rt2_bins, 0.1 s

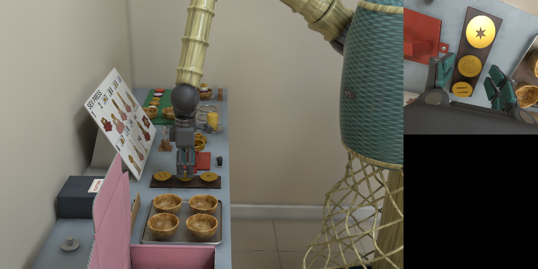R 673 -116 58, 0 0 -100, 29 96 0, 74. Base. Camera 938 1152 735, -22 -89 -40, -97 24 -1

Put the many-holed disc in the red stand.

0 128 127 125 128 128 128 87 128 128 128
